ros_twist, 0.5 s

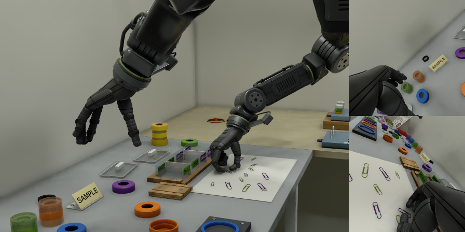R 352 -116 -2, -12 15 -98, 63 77 4, 5, tips 14 27 91, 15 53 91, 5 37 62, -8 34 55, -18 33 50. L 439 300 182, 0 0 -100, -100 0 0, 81, tips 13 10 103, 18 -89 104, 3 -90 105, -11 -90 102, -24 -88 86. Camera 16 1004 385, 39 -90 -20, -92 -39 -3

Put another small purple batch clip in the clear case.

right_twist: {linear: {x: 0.000, y: -0.001, z: -0.003}, angular: {x: 0.00, y: 0.00, z: 0.00}}
right_gripper: {position: 0.000}
right_thumb: {thumb_x: 0.000, thumb_y: 0.008, thumb_z: -0.001}
right_index: {index_x: 0.000, index_y: -0.010, index_z: 0.000}
right_middle: {middle_x: 0.000, middle_y: 0.000, middle_z: 0.000}
right_ring: {ring_x: 0.000, ring_y: 0.000, ring_z: 0.000}
right_little: {little_x: 0.000, little_y: 0.000, little_z: 0.000}
left_twist: {linear: {x: 0.000, y: 0.000, z: 0.000}, angular: {x: 0.00, y: 0.00, z: 0.00}}
left_gripper: {position: 0.081}
left_thumb: {thumb_x: 0.000, thumb_y: 0.000, thumb_z: 0.000}
left_index: {index_x: 0.000, index_y: 0.000, index_z: 0.000}
left_middle: {middle_x: 0.000, middle_y: 0.000, middle_z: 0.000}
left_ring: {ring_x: 0.000, ring_y: 0.000, ring_z: 0.000}
left_little: {little_x: 0.000, little_y: 0.000, little_z: 0.000}
